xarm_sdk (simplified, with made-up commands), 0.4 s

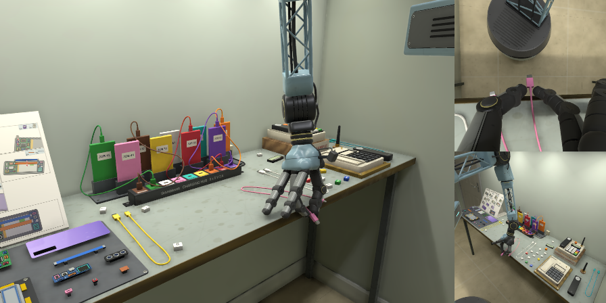R 398 294 821, -32 -7 -95, -52 85 11, 11, tips 0 -19 178, 30 123 158, 0 15 178, -30 128 154. Base. Camera -398 589 1231, 95 -9 -29, -9 -100 0
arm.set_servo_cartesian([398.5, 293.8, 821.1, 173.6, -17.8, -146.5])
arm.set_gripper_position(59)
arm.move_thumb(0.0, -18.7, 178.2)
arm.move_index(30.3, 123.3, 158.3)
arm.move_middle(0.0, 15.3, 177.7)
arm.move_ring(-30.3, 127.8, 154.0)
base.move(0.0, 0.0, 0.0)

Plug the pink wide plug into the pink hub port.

arm.set_servo_cartesian([399.1, 294.9, 820.4, 173.4, -17.8, -146.2])
arm.set_gripper_position(0)
arm.move_thumb(0.0, -15.3, 178.0)
arm.move_index(30.3, 125.7, 156.2)
arm.move_middle(0.0, 6.7, 176.6)
arm.move_ring(-30.3, 128.5, 153.4)
